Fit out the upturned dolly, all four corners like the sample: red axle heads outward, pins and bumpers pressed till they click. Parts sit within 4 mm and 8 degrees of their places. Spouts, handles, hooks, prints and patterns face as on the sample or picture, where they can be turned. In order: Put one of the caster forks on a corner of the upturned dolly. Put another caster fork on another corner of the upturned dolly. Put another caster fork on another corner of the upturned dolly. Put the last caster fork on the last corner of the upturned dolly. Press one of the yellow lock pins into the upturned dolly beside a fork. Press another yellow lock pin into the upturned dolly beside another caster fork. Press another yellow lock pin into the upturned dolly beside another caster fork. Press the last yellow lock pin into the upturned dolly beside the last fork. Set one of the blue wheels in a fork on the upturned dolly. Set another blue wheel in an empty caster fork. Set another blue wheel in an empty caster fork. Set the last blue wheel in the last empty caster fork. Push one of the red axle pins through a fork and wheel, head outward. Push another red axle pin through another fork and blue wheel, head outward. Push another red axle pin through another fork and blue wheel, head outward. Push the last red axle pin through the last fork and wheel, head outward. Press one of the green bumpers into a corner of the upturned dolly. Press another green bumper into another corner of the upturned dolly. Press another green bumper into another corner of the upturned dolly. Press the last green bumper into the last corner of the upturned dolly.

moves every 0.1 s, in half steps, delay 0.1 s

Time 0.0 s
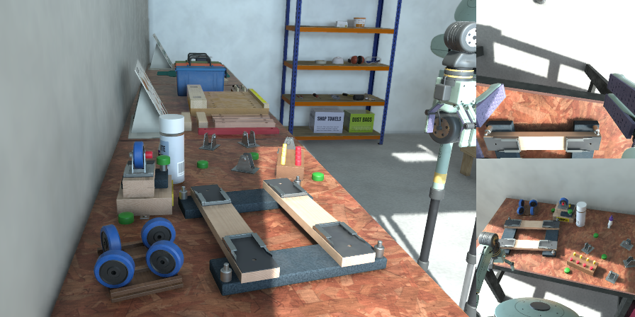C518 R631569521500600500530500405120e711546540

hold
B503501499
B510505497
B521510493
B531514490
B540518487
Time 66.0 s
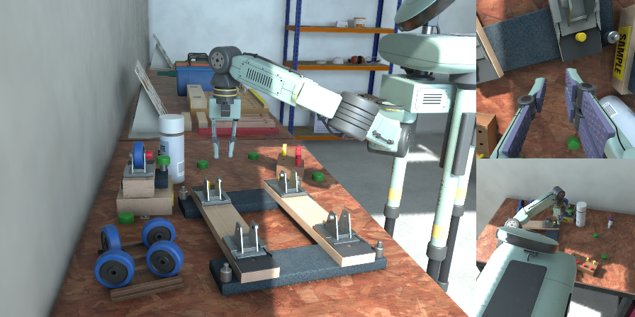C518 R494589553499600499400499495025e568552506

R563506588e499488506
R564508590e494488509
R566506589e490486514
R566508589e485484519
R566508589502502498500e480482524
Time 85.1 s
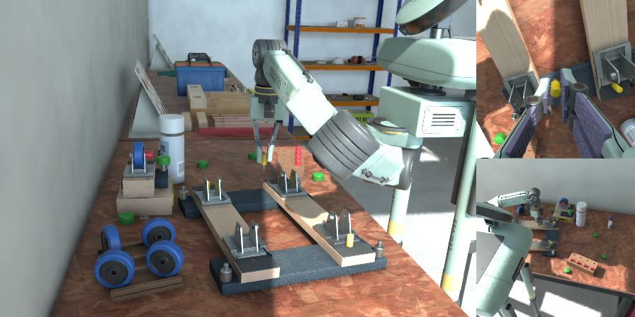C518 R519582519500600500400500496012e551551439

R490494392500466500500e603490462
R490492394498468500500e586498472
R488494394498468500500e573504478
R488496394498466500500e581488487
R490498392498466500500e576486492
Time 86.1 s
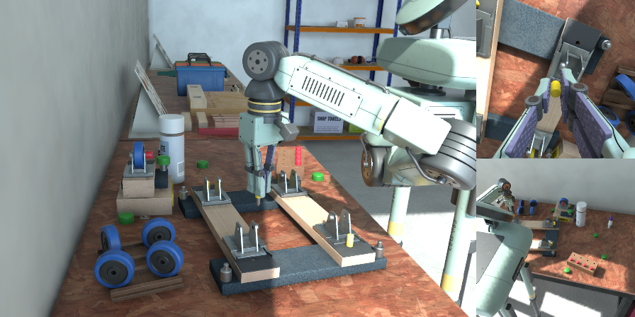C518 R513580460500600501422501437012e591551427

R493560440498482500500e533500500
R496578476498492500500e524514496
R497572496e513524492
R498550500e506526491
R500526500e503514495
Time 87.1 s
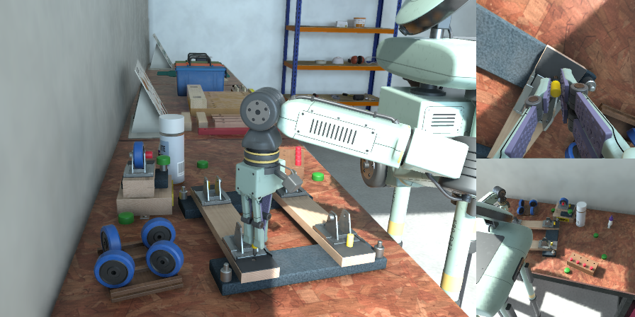C518 R512599446500600500433500426012e598556425

R500506500
R498512502
R498516502500500502500
R500520500
R500522500
R500524502
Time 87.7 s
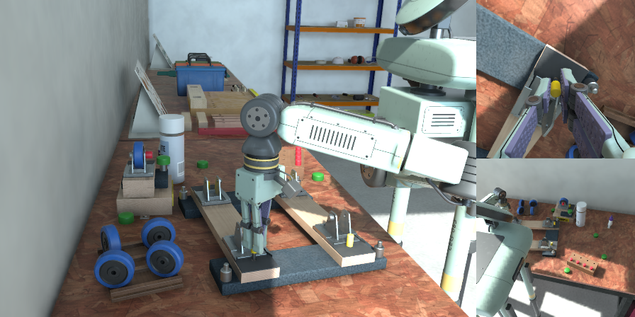C518 R512602446500600500433500426012e598558425

R500528502
R500524500
R498522500e500502500
Re498498500
hold
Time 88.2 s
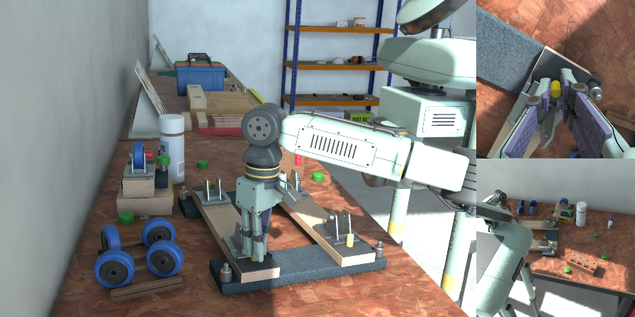C518 R512606446499600500433499426012e599560424

R500516502
hold
R500514502
R498506500
R500500500500500498510
R500498500500500498507
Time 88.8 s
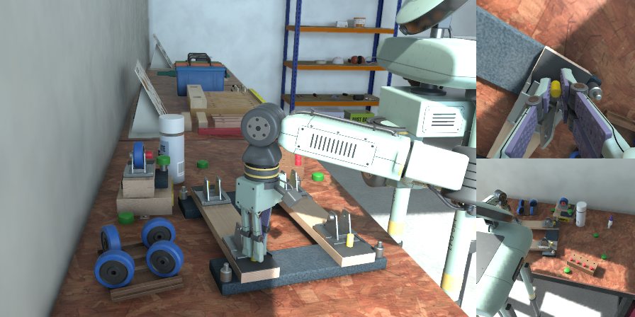C518 R512606446499600500433500426012e599560424

hold
hold
hold
hold
R500480500
R498458500500500500522
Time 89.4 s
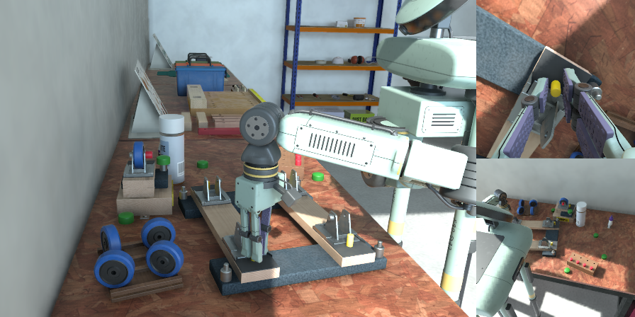C518 R512605446500600500433500426019e598559424

R494434499500498500500e494464511
R486422499500494500500
R454440494500484500500
R421472490500472500500e425472514
R404494489500466500500e415478516
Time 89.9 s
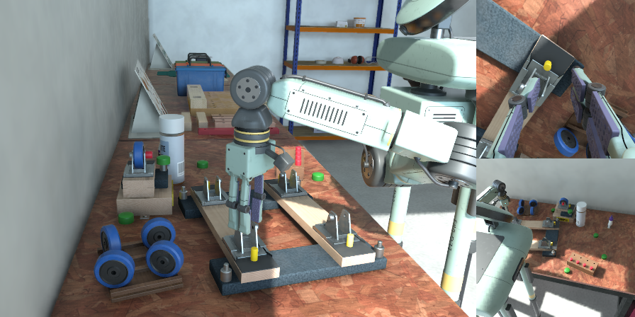C518 R505589445500600500440500420041e593551427

R402500490500466500500e414486518
R402502488498466502500e412492521
R402506488498466502500e413498524
R404506488498466502500e412502529
R402508488498464502500e409506535
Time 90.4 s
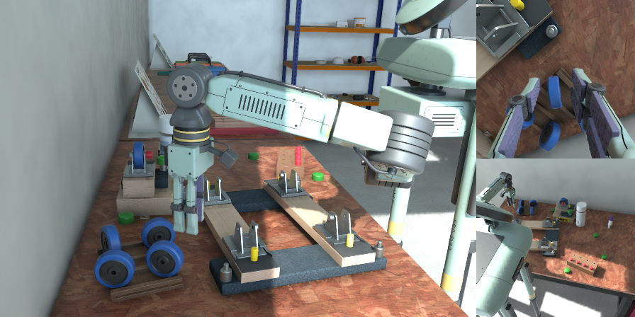C518 R478589442501600501469501405041e569548433

R402510488498464502500e408508542
R402512488498466502500e405514548
R408516489498468502500e410518552
R417520489498470500500e413520559
R440524493498478500500
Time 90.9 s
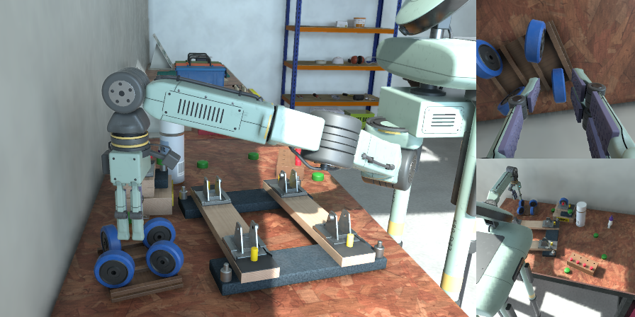C518 R453592439500600501500501400041e542551445

R462524495498486502500
R481514495
R493506497498498500500
hold
hold
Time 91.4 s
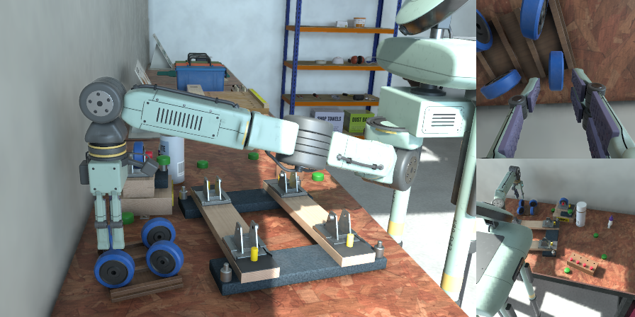C518 R445595438500600500509500400041e532555453

R500512498
R498526498
R496536499
R498538498
R500534500
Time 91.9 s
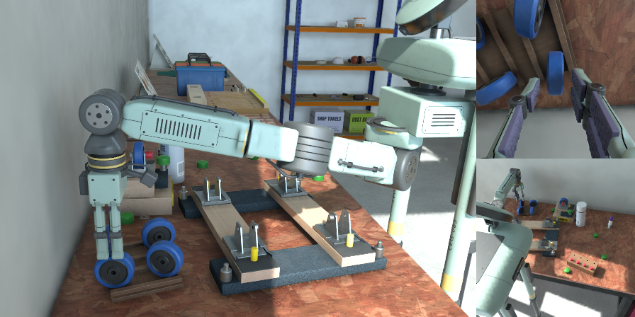C518 R445601438500600500509500400041e532557451

R500526500
R500514500
hold
hold
R500500500500500500474
hold
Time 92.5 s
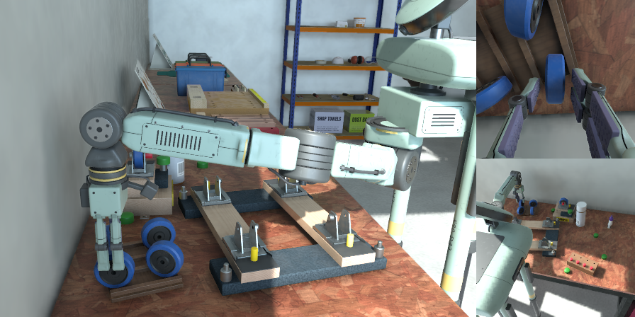C518 R445606437500600500509500400041e533560449

hold
hold
hold
hold
hold
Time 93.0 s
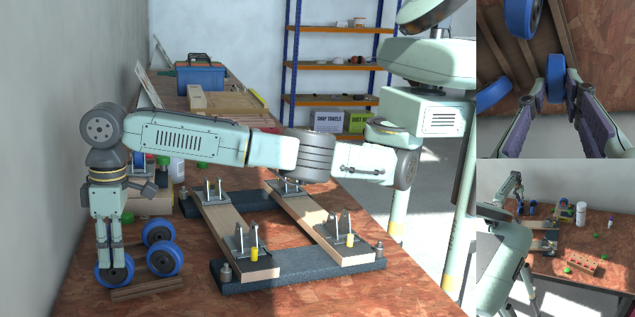C518 R445606437500600500509500400025e533560449

hold
hold
hold
R500480500
R500454502
R503426506500502500500e492464524
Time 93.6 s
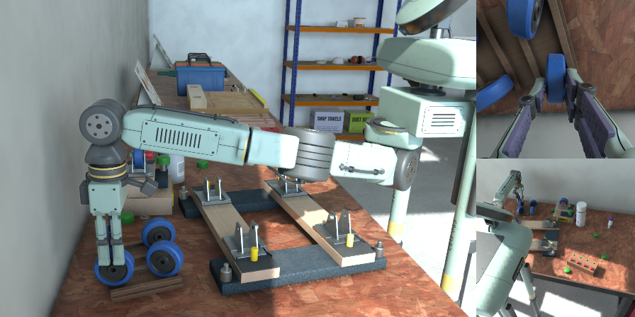C518 R445603437500600500509500400025e533559450

R507412513500506500500e495454529
R516414534500516500500
R527424556500526500500
R536440571500532500500
R539452578500534500500
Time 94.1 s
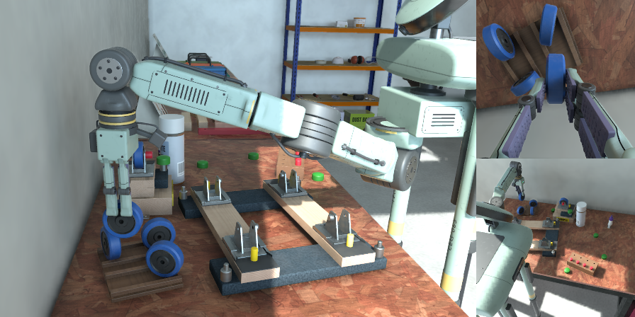C518 R449581447499600500494500400025e535548454

R539464576500534498500e531472490
R538472580502536498500e528474495
R537478578502536498500
R537482578502536500500
R538486580502536500500
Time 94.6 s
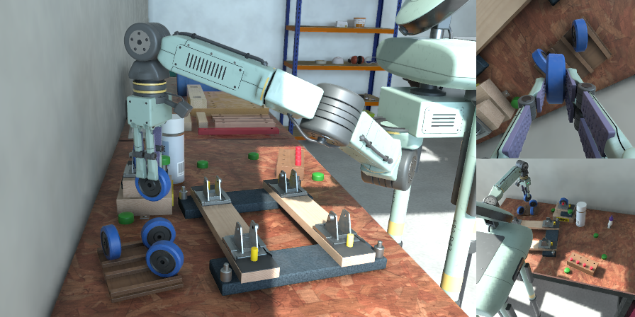C518 R460573468500600499462499408025e543541451

R539488578502536498500e514490497
R539488580502536498500e509486502
R537488578502536500500e503490504
R537492578502536500500e499496504
R537494578500536500500e495496507
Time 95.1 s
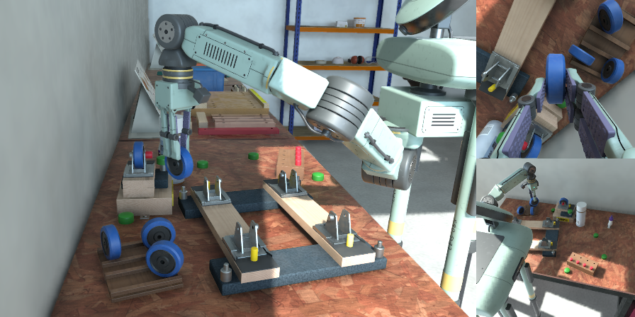C518 R470569490500600500433499426025e546538450

R537496578500536500500e492498510
R537500578502536498500e488498512
R537506578502534498500
R537514578500534500500
R536530571500532500500
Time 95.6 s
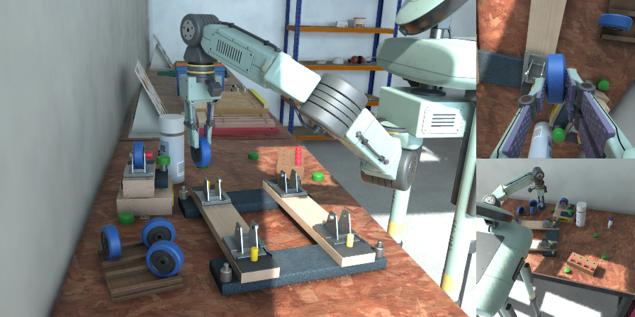C518 R481570512500600500412499453025e544537453

R530544562502530500500e480516504
R518546539502518498500e488514500
R509538517500508498500
R503524504
hold
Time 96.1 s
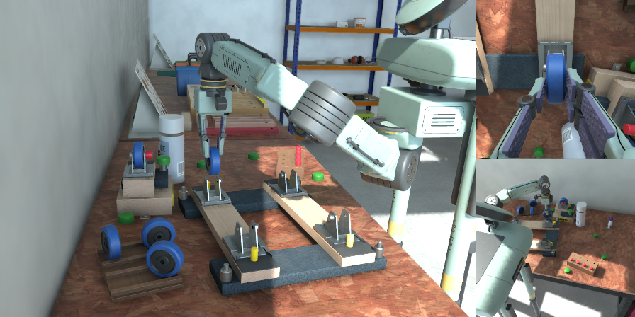C518 R486580523500600499405500470025e539541454

hold
R500498500
R500502500
R500518500
R500536500
R500546500
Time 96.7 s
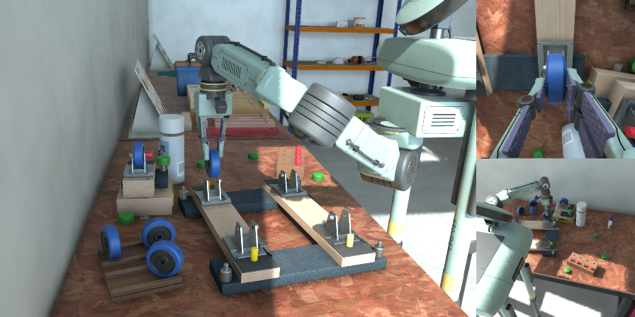C518 R486582523500600499405500470025e539542453

R498548500e498518490
R500542500e500512492
R500528500
R500514500
hold
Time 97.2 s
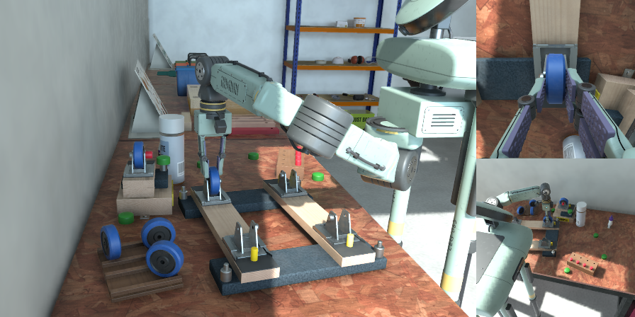C518 R486594523500600499405500470025e538547451

hold
R500500500500500500510
hold
hold
hold
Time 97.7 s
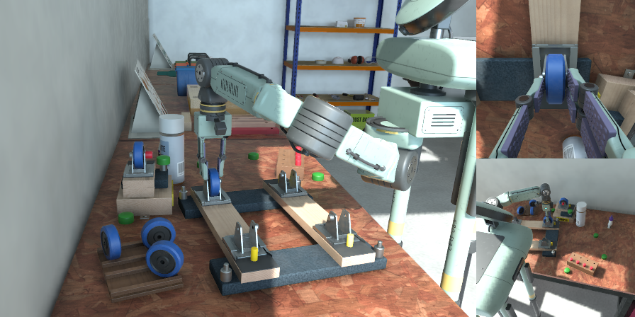C518 R486594523500600500405500470033e538547451

hold
hold
R500478500
R497458496500500500506
R479454475500496500500
R460464451500494500500e508490499
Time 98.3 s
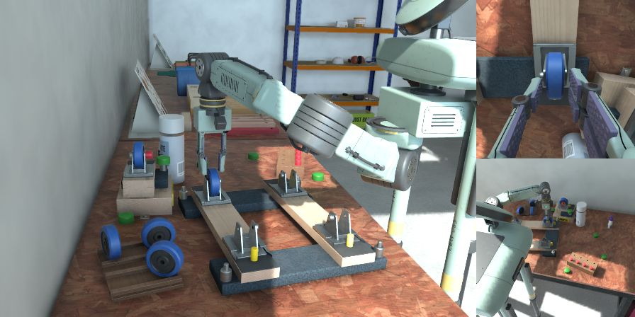C518 R486589523500600500405500470035e538545452

R445482433500492500500e507498495
R437496424500492500500e502510491
R435506423500492500500e497516493
R432510419500490500500e493516497
R434512421498490502500e490516500
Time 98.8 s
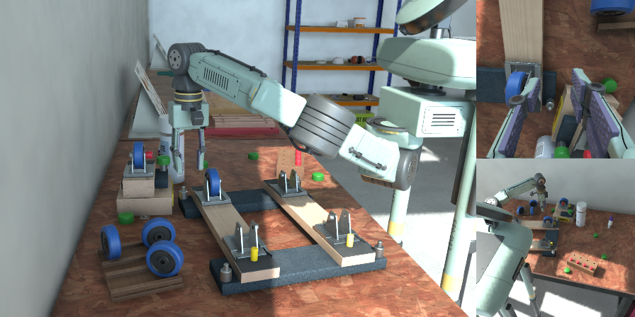C518 R471585505501600500407501463041e539546450

R435512423498490502500e487514505
R432512421498490502500e481514510
R432516421498490502500e478518512
R434518421498492502500e473516517
R435518423498492502500e468516524
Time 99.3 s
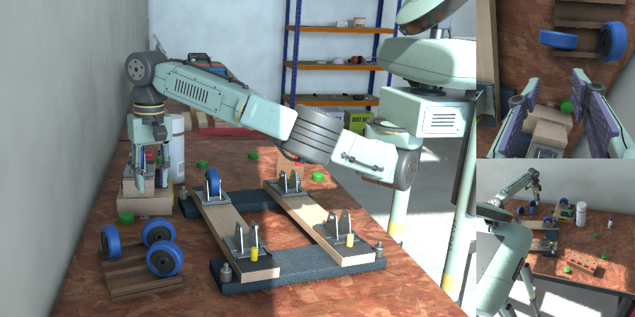C518 R453588483500600500411501454041e534551452

R438520428500492502500e465516531
R443524435500492500500
R458526451498494502500
R474524472496496503500
R487514486
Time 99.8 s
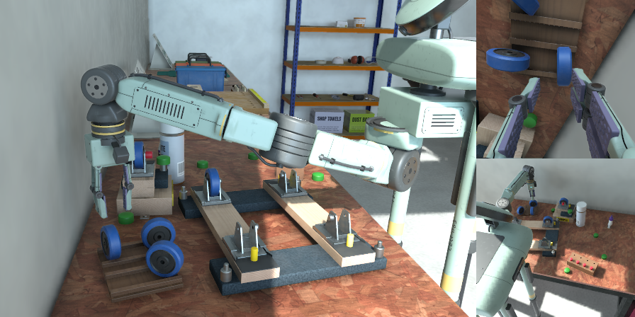C518 R438594465501600501415501448041e525556461

R493504497
hold
hold
R500512500
R500524500
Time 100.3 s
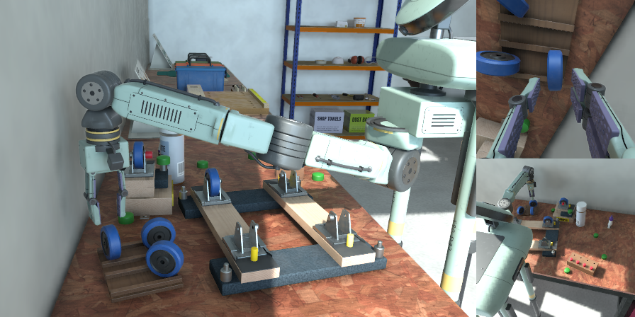C518 R436596463500600500415500447041e524557462

R498532500
R498536502
R500532502
R500524500
R500514500
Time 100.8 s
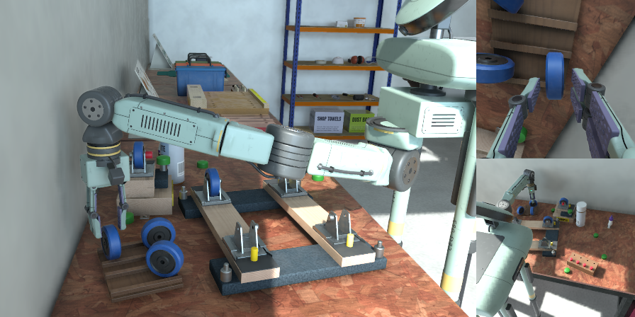C518 R436604463500600500415500447041e525561459

hold
hold
R500498500500500500474
hold
R500500500
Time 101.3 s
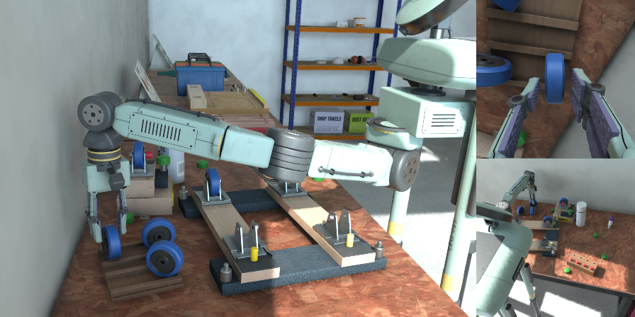C518 R436606463500600500415500447040e525562458

hold
hold
hold
hold
hold
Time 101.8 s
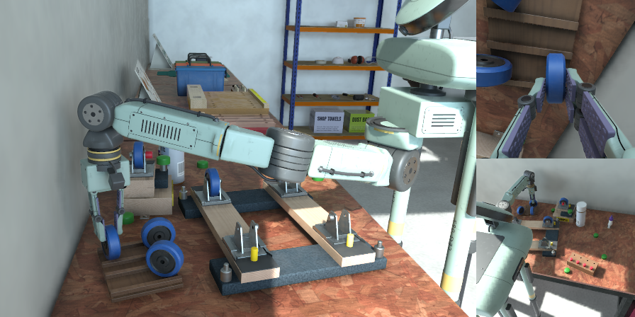C518 R436606463500600500415500447025e525562458

R500480500
R502456500e498476513
R504426501e498460523
R512410500500502500500e501454524
R532406498500504500500e519450503
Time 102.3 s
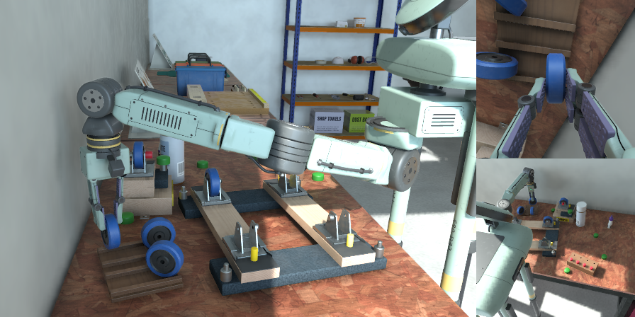C518 R437597463500600500415500447025e524557461

R554416496500506500500
R574430494500506500500
R586444494502508498500
R594458492502510498500e577474443
R599468494502510498500e583478444
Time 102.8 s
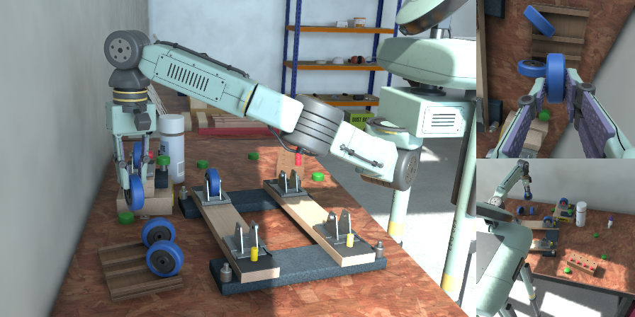C518 R452575462499600499412499452025e537546453

R600474493502510498500e584486448
R604480493502510498500e586490451
R604486493502510498500e587496455
R605488495502510498500e588500459
R607498494502512498500e589506463
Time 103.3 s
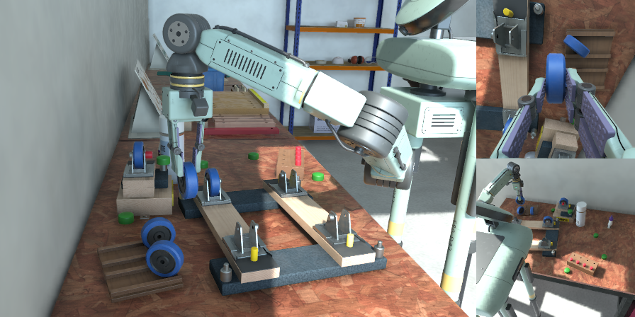C518 R480569460499600499408499461025e561542439

R600512493502510498500e585518466
R586536494502508498500e575530468
R568552495502508498500e564536472
R540552497e539534478
R518544499e520526486
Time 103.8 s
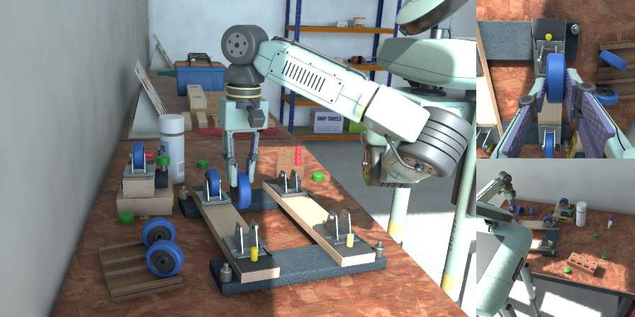C518 R505574459499600500405499469025e583547430

R504526501
hold
hold
hold
R500518500
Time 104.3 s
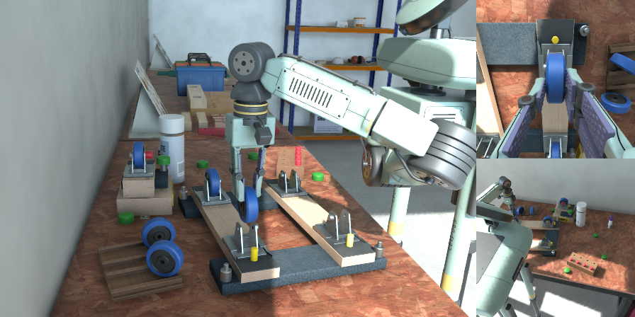C518 R507580459500600500405500470025e585551428

R500536500
R500550498
R500552500e510524490
R500540500e513508495
R502528500e512496500
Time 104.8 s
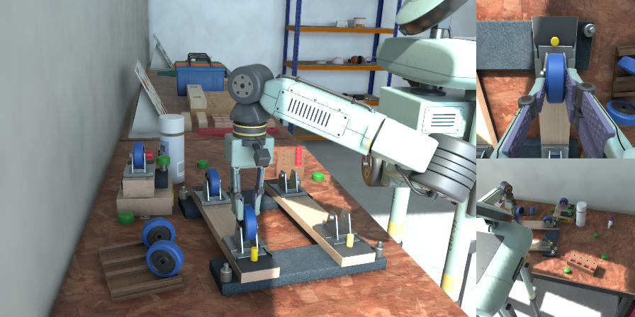C518 R507591459500600500405500470025e586556426

R502514500e508496500
R500504500e504496501
Re502500500
hold
R500500500500500500510
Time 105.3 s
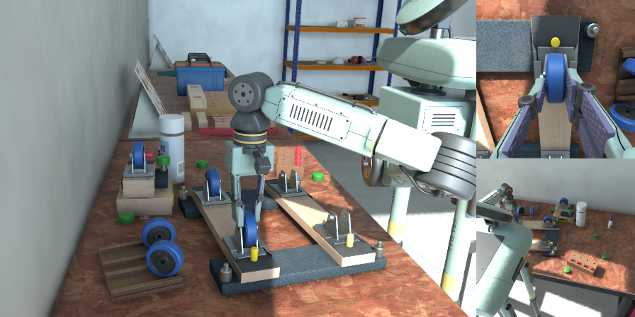C518 R507594459500600500405500470025e588555426

hold
hold
hold
hold
hold
R500480500
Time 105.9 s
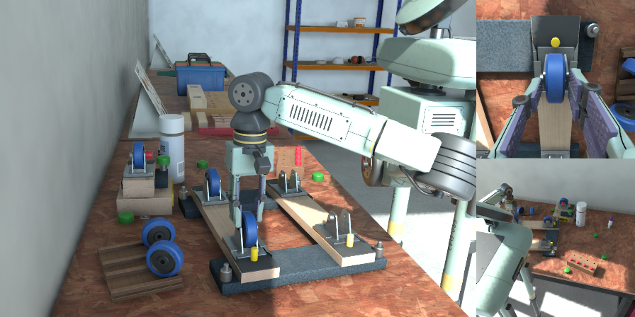C518 R507594459500600500405500470035e588555426

R500462500
R498458500
R500464500e498478509
R500476500
hold
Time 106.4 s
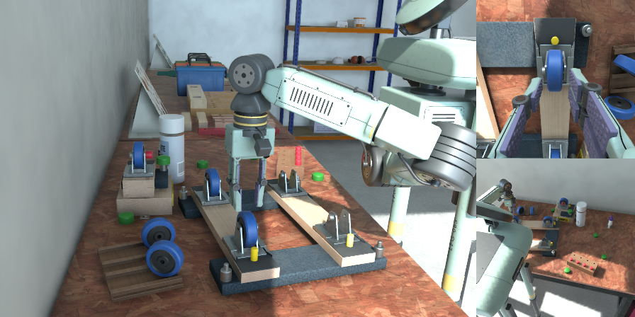C518 R507585459500600500405500470035e587552427

hold
hold
B496500500
B484500500
B468500500
B455501500
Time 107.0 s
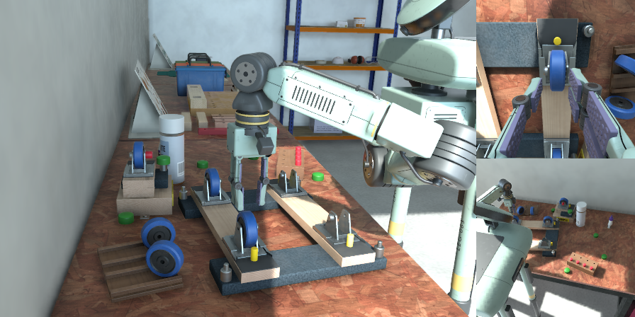C518 R509585459500600500405500470035e590551428

B449501500
B452501500
B462501500
B477500500
hold
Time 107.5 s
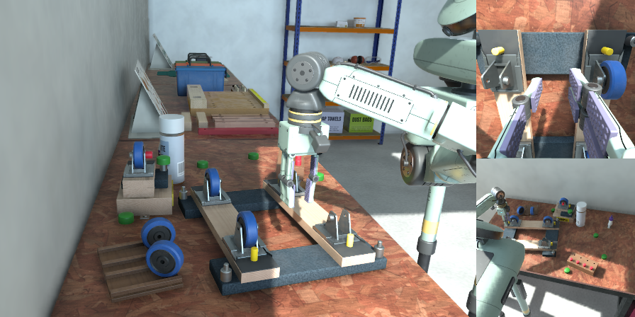C518 R534584462499600500405499470035e614551431

hold
hold
hold
hold
hold
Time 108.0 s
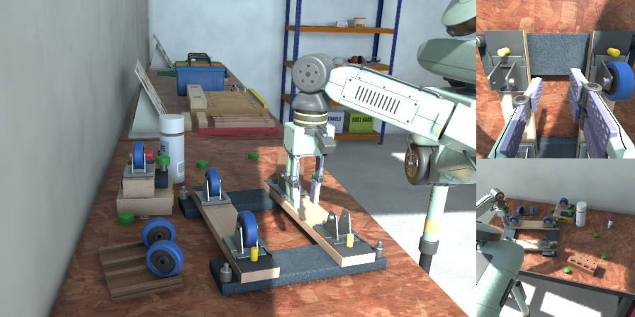C518 R536585463500600500405500470035e616551431

hold
R485490497500494500506
R468480494500486500500
R445484490500476500500
R428494485500468500500e444480519
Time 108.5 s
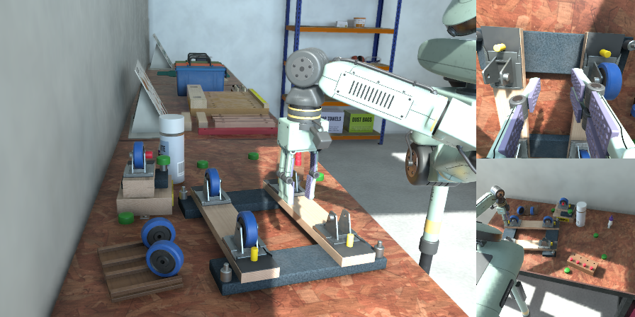C518 R531582462500600500407500463041e613549432

R419502483500464500500e439480522
R417506483500464500500e437488522
R417510483498464502500e435496522
R417512483498464502500e433500525
R420514485498464502500e434502527
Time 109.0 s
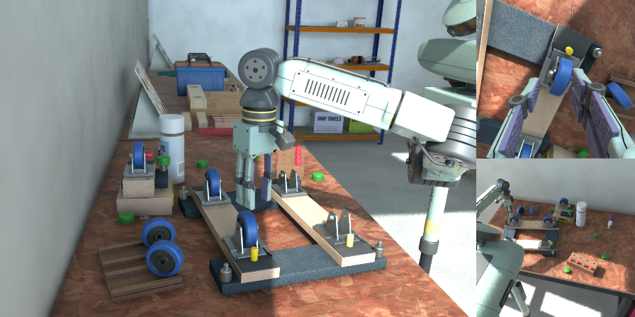C518 R509583457501600501425501434041e596546438

R417514483498464502500e430506529
R417516483498464502500e429508534
R415518483500464502500e426512540
R417518483500464502500e425516545
R415522483498464502500e420522552
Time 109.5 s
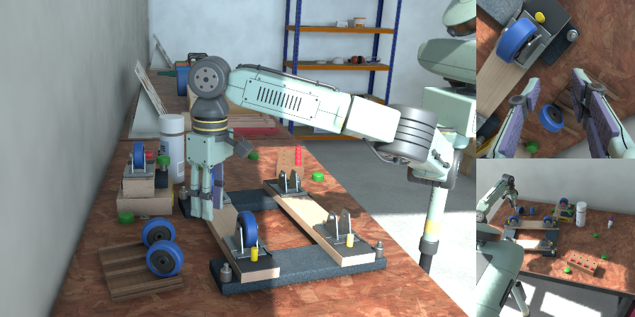C518 R487587452501600501452501413041e576548447

R417526483498466502500e420524560
R428530485498468500500
R447532488498476500500
R466530494498486502500
R483518495498492502500
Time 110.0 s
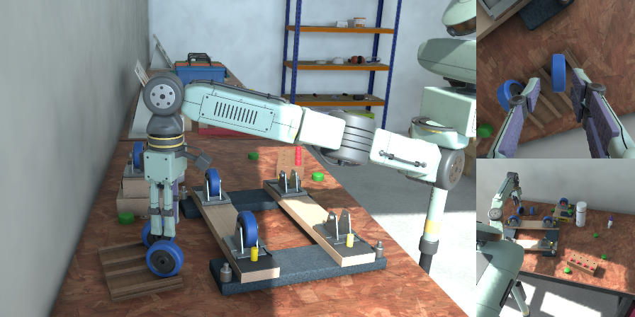C518 R468595448501600501477501403041e555555464

hold
R498502500
hold
hold
hold
R500512500
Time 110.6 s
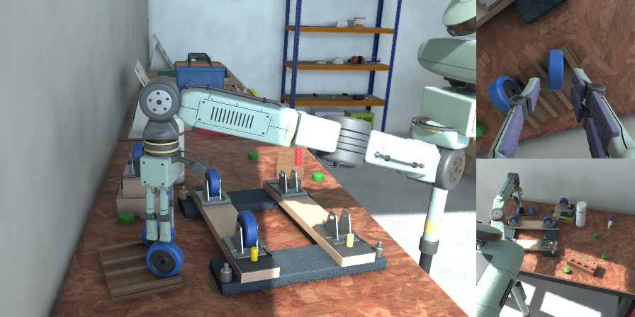C518 R467596448500600500480500402041e553556465

R500524500
R500534500
R500536500
R500530500
R500524500
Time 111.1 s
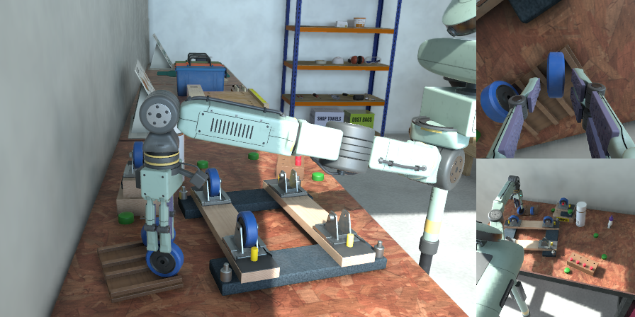C518 R467603448500600500480500402041e554559462

R500512500
hold
hold
R500500500500500500474
hold
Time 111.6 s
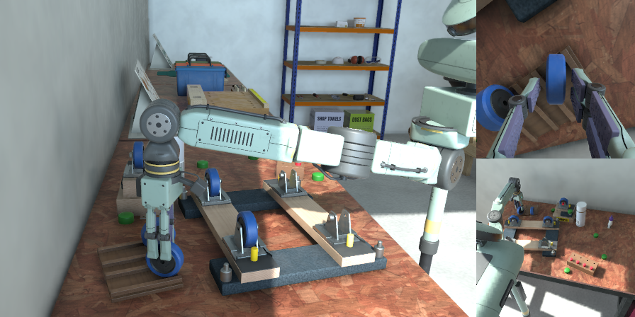C518 R467606448500600500480500402041e555561460

hold
hold
hold
hold
hold
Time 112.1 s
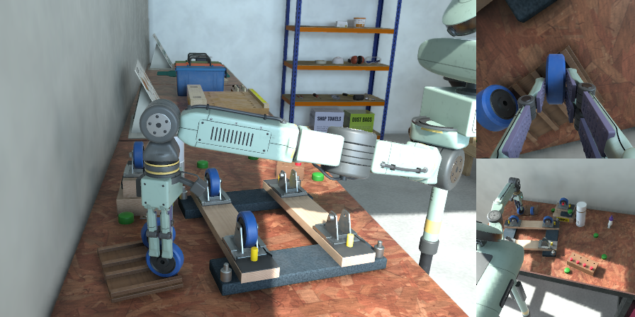C518 R467606448500600500480500402025e555561460

hold
R500480500
R502456502500502500500
R511428504498504500500e503460516
R526412507498508500500e515450505
